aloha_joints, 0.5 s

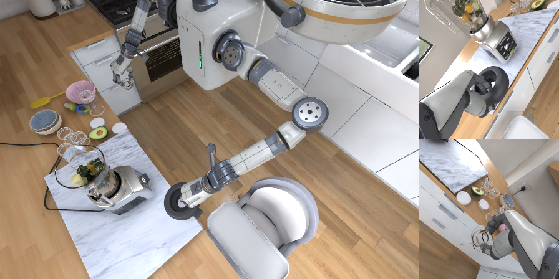R joints 97 111 -140 133 -164 37 -129, 284 -339 1061, 3 -15 -99, 100 10 1, 29, tips 14 23 124, 23 68 125, 7 66 125, -10 43 55, -22 42 51. L joints 31 91 -61 107 90 -27 -14, 375 348 1077, -4 3 -100, -90 44 5, 18, tips 15 -31 124, 24 -64 124, 7 -63 124, -10 -43 56, -22 -42 51. Torso joints 812. Camera 478 535 1825, -34 -38 -86, -77 64 1
[0.537, 1.583, -1.061, 1.865, 1.563, -0.480, -0.239, 0.18, 0.015, -0.031, 0.124, 0.024, -0.064, 0.124, 0.007, -0.063, 0.124, -0.010, -0.043, 0.056, -0.022, -0.042, 0.051, 1.689, 1.938, -2.437, 2.329, -2.867, 0.641, -2.251, 0.30, 0.014, 0.023, 0.124, 0.023, 0.068, 0.125, 0.007, 0.066, 0.125, -0.010, 0.043, 0.055, -0.022, 0.042, 0.051, 0.812]

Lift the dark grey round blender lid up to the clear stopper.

[0.511, 1.473, -1.043, 1.827, 0.867, -0.468, 0.623, 0.03, 0.020, -0.061, 0.112, 0.022, -0.049, 0.119, 0.005, -0.049, 0.118, -0.010, -0.043, 0.056, -0.022, -0.042, 0.051, 1.689, 1.938, -2.436, 2.328, -2.866, 0.640, -2.251, 0.15, 0.017, 0.046, 0.118, 0.021, 0.053, 0.121, 0.006, 0.059, 0.123, -0.010, 0.043, 0.055, -0.021, 0.041, 0.051, 0.812]
